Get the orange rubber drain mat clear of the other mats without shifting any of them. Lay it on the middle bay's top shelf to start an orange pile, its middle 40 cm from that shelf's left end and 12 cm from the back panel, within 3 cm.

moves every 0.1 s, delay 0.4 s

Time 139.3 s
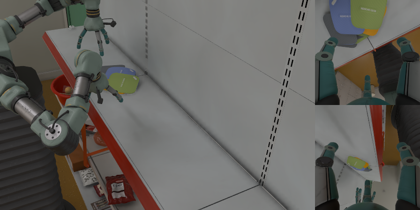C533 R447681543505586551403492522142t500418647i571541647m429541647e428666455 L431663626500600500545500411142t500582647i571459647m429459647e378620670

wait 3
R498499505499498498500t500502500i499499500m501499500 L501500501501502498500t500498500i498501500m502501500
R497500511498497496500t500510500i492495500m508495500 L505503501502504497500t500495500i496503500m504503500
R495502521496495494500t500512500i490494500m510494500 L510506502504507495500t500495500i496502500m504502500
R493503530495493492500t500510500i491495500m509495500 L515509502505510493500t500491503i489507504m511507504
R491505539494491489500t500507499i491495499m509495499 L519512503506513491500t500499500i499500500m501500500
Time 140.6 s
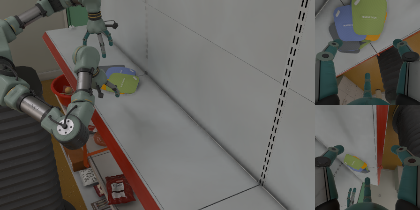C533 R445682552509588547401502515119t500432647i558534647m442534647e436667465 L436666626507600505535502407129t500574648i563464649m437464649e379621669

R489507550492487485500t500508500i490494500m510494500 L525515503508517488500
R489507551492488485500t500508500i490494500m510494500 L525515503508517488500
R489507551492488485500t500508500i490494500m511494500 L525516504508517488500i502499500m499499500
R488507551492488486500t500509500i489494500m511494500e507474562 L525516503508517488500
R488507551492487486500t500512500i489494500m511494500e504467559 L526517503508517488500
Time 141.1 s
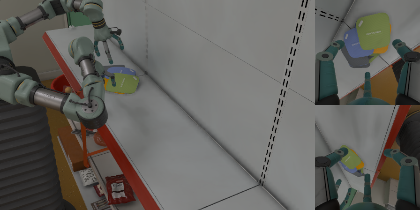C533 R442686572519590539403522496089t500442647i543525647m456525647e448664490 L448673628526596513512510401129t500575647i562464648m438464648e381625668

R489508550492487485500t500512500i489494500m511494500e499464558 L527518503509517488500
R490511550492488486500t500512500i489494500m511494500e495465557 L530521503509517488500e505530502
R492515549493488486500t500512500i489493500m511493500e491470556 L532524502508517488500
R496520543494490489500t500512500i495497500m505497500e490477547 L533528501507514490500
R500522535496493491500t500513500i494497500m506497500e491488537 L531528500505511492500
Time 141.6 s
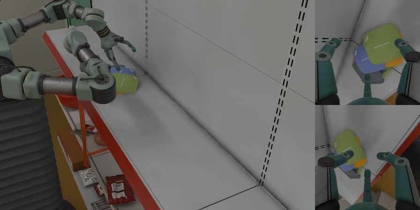C533 R438689593532589532412540475056t500456647i528516647m472516647e453654516 L460680629545588515491522403137t500577646i566462647m434462647e383632669

R502520524497495495500t500513500e493495525 L525523499503507495500
R501515515499497497500t500504498i493496497m507496497e496501515 L518518498502504497500
R500508507t500512494i481489489m519489489e498501507 L510509498501502498500
R499503502500499499500t500503499i496497498m504497498e499501503
Rt500512496i489493493m511493493e500501500
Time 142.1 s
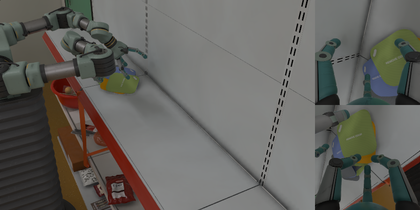C533 R436696613543586529426551457024t500476647i516509647m484509647e450641538 L474690630561578513474535410137t500577646i566462647m434462647e385643668

Rt500517491i479490484m521490484
Rt500497503i506505504m494505504
Ri508506504m492506504
Rt500495503
hold
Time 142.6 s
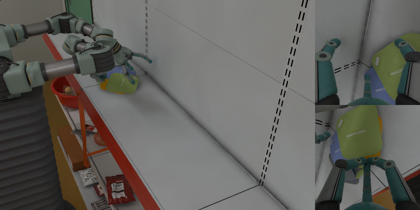C533 R437701617545585529429553454001t500489644i506502643m494502643e449640543 L479695629563576512472537412137t500577646i566462647m434462647e387648667

R499499499 L498498499
Ri499500500m501500500 L497497499
R499499499i499500500m501500500
L498498499
hold
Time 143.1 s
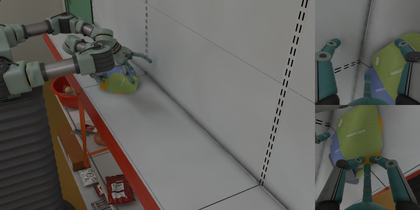C533 R437701617545585529429553454013t500486647i513507646m487507646e449640542 L479695630563576512472537412137t500577646i566462647m434462647e387648667

hold
R499504499 L499504499
R499510499 L499510499
R499517499e501511501 L500517499
R499520499e499507504 L500520499
R499519500500501500500e500507503 L500519498
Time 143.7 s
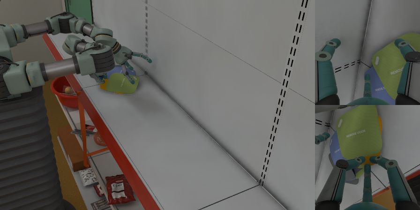C533 R437701617545585529429553454012t500486647i512507646m488507646e449641542 L479695630563576512472537412137t500577646i566462647m434462647e387648667

R499517499e501509501 L499517499
R499511499e501508500 L499510499
hold
Rm499502501
Lt500501500
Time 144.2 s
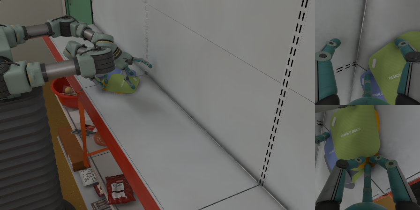C533 R437708617545585528428553455012t500486647i512507646m488507646e449643543 L480702629563576512472537412137t500577646i566462647m434462647e387652666

Ri500503501m499504502
Rm499505502 Lm499502500
R498502498i499504501m498506503 Lt500502500
R495502495499499500500
R491503491499498500500i499505501m498507503
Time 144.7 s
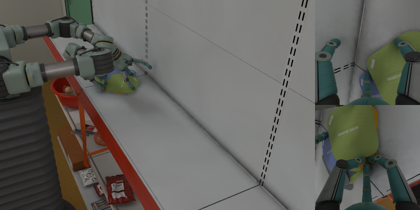C533 R437710617545585529428553455011t500486647i513505646m488504645e449644543 L479703629564576511472536411136t500575647i566462647m434460647e387654666

R486503487499497500500m498508503 Lt500502500m499502500
R482502483500496501500i500505501m498509502 L499504500502500500500m499502500
R478502479500495501500i501506501m498510502 Lt500502500
R478502474499492501500m498511502
R481502467499487500500i502506501 L499505499
R489502463499483500500i502506502m499511502 Lt500502499
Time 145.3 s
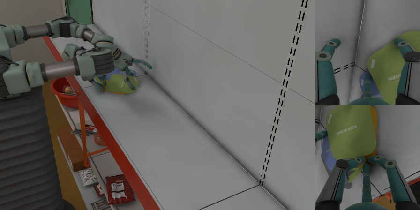C533 R435710615545584529429554454010t500486647i511505646m488503646e449644543 L479703629563577511472536411137t500576647i566462647m434461646e387653666

R498503462499479501500i502506502
R506503463499478501500m499511502
R511503464499477501500i503505502
R514503465499477500500
R515503466499476500500
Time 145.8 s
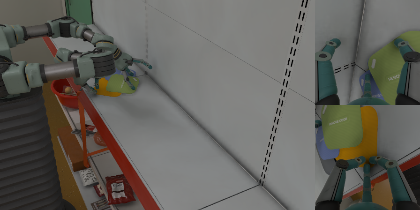C533 R427710605540584536437554445011t500486647i511507646m487506646e451643535 L479703629563577511471536411137t500576647i566462647m434462647e387653666

R516503466499476500500i504504503m499510503
R517503463499477500500
R520503459499481500500
R522503456499488500500i505504502m499511502 Lm500502501
R523503453
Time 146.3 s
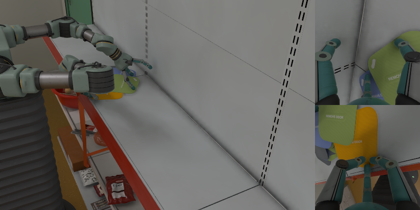C533 R431709592527584547458554427012t500486647i511508646m487507646e452645507 L479703629564576511472537411137t500576647i566462647m434462646e387653666

R523503453
R522503454499499501500m497510503 Lt500503499m500502500
R520503458
R517502465
R512503474m496509503 Lt500503500
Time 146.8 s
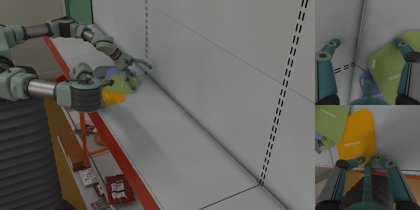C533 R439709576515584551477554419012t500486647i513507647m489508646e445645479 L479703629563576511471537411137t500576647i566462647m433462647e387653666

R508503483
Ri503504502m495509503
hold
Rm495509504 Lt500504499m501502500
hold
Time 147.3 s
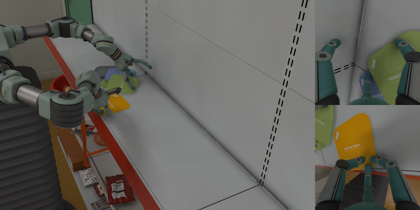C533 R447709560514585551477553418013t500486647i513508647m489508646e434646461 L479703629563577511471537411137t500576646i566462647m433462647e387653666

Ri503504502m495508504
R501503498 L499504499
R506503496m494509503 L499502499
R513503493i502503501m494509503 L499498499m500502501
R524503489 L499491499
R534503485i503503502 L499484499
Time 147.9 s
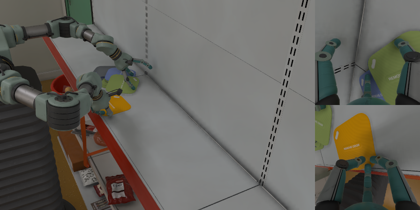C533 R448709558514585551477553418012t500486647i513508647m489508647e433647459 L479703629563577511471536411137t500576647i566462647m434462646e387654666

R544503481i504503502 L496477501t500501499
R550503478 L491473504t500498500m500499500
R554503476m498510503 L483473508t500497501
R555503476 L476474512
R556503476i505502502m499510503 L470477515
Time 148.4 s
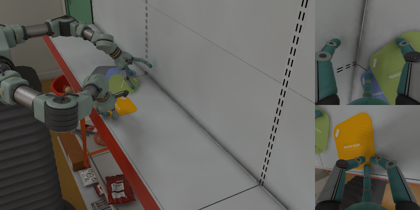C533 R456709555513585551477553418013t500486647i511508647m486507647e432647457 L479700629563577512471537412138t500580646i566462647m434463647e387652666

R556503476 L467479516
R556503476 L466481516
R555503476m500510502 L466481516
R550503478e514501519 L466482516
R544503481e513500519 L466481516
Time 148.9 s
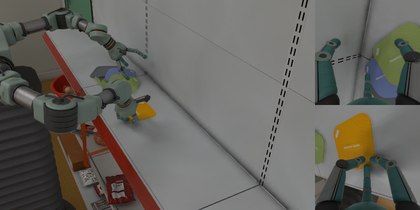C533 R478709545513585551477553418014t500486647i512508647m486507647e431647457 L471690633564576512472538412137t500577647i566462647m434462647e382644672

R534503485 L466482516
R524502489i503502501m500510502 L467482516
R514498493m500510501 L469483514
R506492496i502502500 L472485512
R501484498m500508501 L477487510
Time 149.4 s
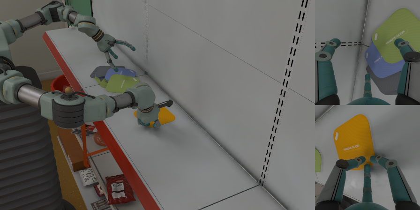C533 R500709537513585551477553418014t500486647i514507647m486507647e436647463 L457682640564576512472538412136t500577647i566462647m434462647e372638682

R499476499i498499499 L481489508
R498474500i497498499m500497500 L484491507
R498478501m500492499 L487493506
hold
R498493501m501495499
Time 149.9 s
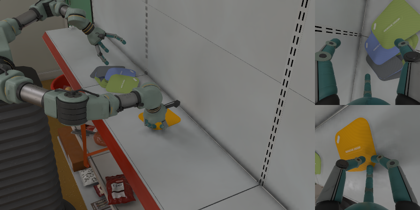C533 R505707534513585551477552418019t500486647i516509647m487516648e438647466 L446676645563576512472538412136t500577647i566462647m434462647e361634689

hold
L499499500
hold
hold
R498498501
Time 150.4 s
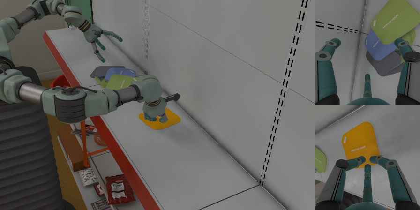C533 R505700534514585551477553418013t500486647i513507647m487508647e437644465 L443674647563576512472538412136t500577647i566462647m434462647e357633691

hold
L497499502
hold
hold
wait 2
R494493497t500492500i507504500m493504500
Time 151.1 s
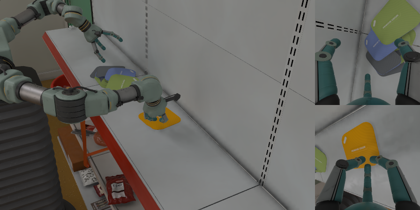C533 R505700534514585551477553418013t500486647i513507647m488508647e437644465 L443674647563576512472538412136t500577647i566462647m434462647e357633691

R489488493t500483500i514508500m485508500
R481479487t500477500i520512500m479512500
R474472482t500474500i523513500m476513500
R467464477t500474500i524514500m476514500
R464460473t500474500i525514500m476514500
R465460474t500475500i525514500m476514499
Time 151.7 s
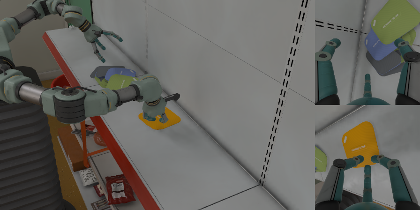C533 R504699533514585551477553418027t500478647i518511647m482511647e436644464 L442675647563577512471538412136t500577647i566462647m434462647e357633691

R468465477500500500500t500473499i524514499m476514499
R475472483t500482500i517510499
R482480488t500491500i509505499m491505499
R489488493t500497500
hold
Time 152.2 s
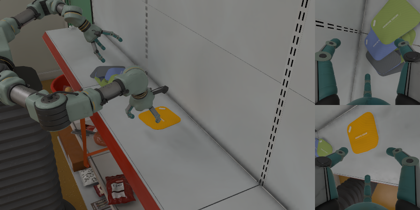C533 R492686524514585551477553418110t500436647i554531648m446531648e426642452 L442674647563576512472538412136t500577647i566462647m434462647e357633691

Rt500500499
Rt500501500
hold
hold
hold
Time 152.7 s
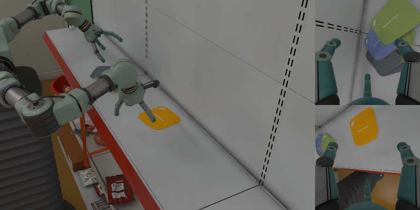C533 R485678518514585551477553418142t500417647i571541646m429541646e421642447 L442675647563576512472538412136t500577647i566462647m434462647e357633691

hold
R498498502
hold
hold
hold
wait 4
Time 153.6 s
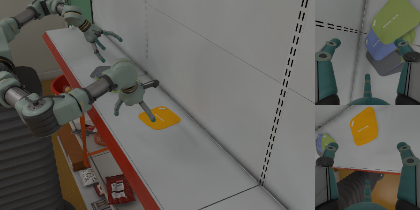C533 R485678519514585551477553418142t500418647i571541646m429541646e421642447 L442674647563576512472538412136t500577647i566462647m434462647e357633691

hold
hold
hold
hold
hold
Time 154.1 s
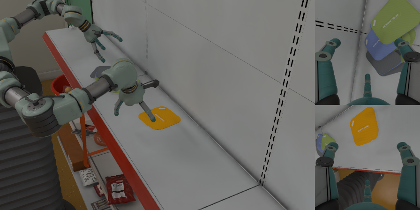C533 R485678519514585551477553418142t500418647i571541646m429541646e421642447 L442674647563576512472538412136t500577647i566462647m434462647e357633691

hold
hold
hold
hold
hold
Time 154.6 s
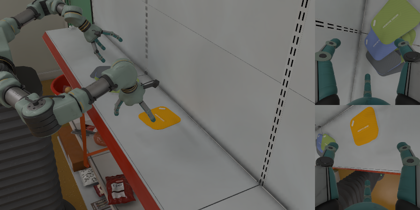C533 R485678519514585551477553418142t500418647i571541646m429541646e421642447 L442674647563576512472538412136t500577647i566462647m434462647e357633691

done
